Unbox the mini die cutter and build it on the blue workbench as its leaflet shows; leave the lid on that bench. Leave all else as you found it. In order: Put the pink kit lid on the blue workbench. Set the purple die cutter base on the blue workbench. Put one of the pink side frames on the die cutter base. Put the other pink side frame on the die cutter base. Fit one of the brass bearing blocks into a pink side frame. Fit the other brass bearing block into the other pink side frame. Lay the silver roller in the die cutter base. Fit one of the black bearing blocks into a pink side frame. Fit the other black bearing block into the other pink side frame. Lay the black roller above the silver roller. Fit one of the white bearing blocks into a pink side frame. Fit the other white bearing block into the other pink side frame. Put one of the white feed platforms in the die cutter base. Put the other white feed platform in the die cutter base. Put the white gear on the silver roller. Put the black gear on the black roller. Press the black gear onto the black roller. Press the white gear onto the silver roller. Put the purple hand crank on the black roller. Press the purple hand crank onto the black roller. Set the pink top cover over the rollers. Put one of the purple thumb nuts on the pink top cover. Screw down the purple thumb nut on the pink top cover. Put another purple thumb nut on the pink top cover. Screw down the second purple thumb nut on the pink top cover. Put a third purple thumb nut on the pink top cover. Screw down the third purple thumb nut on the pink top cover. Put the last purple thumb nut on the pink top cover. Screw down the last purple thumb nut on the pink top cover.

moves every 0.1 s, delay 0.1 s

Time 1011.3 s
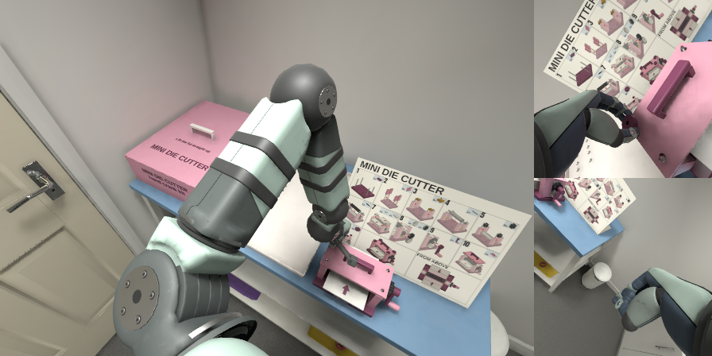C546 R632627194499600499556501583000t518537568i515538604m505537562r491534556e589522184 L553657338501600499427500431019t514478604i520447605m505446605r492464547e512542331 E554546

L498501499500525500500
L498501499500527500500
L497500499500531500500
L497501499500535500500
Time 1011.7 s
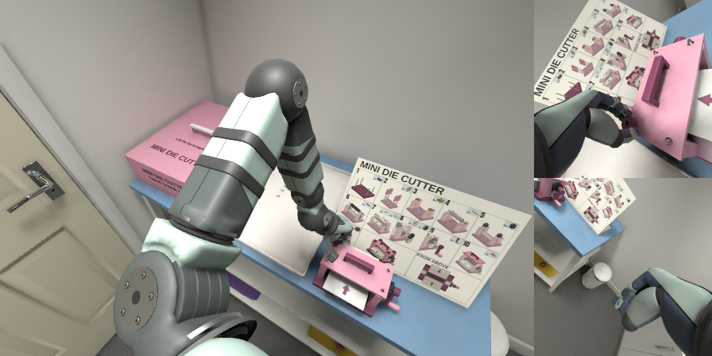C546 R632627194499600499556501583000t518537568i515538604m505537562r491534556e589522184 L553657338501600499407500463019t513478604i520447605m505446605r492464547e503543336 E554546

L497501499501541500500
L497500499501546500500
L497501499500549501500
L497500499500550501500
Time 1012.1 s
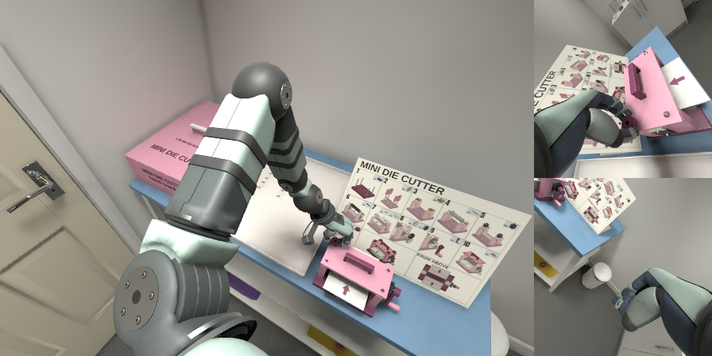C546 R632627194499600499556501583000t518537568i515538604m505537562r491534556e589522184 L553657338501600500403501524019t513478604i520447605m505446606r492464547e502546338 E554546

L497500500501551500500
L497500500501553500500
L497500500501554501500
L497500501501554501500
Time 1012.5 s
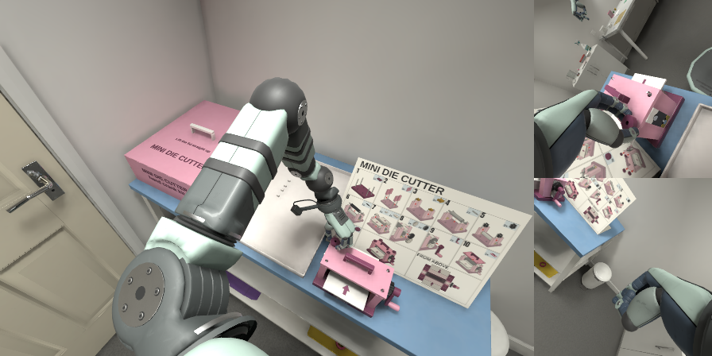C546 R632627194499600499556501583000t518537568i515538604m505537562r491534556e589522184 L552657338502600500448501585019t513478604i520447605m505446606r492464547e512554336 E554546

L497499501500554501500
L497499501500554501500t500491498i499505499m500506498
L498499502501553501500t500497499i500502499m500502499
L498499502501550501500t501500500i500499500m500499500
